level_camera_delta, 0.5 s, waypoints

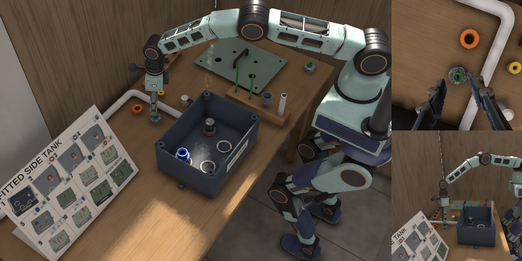R -167 1234 1124, -9 100 -1, -1 1 100, 43. Base. Camera 1324, -1 78 63, 100 1 0

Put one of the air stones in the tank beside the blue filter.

R500516501501500499492 B500500500
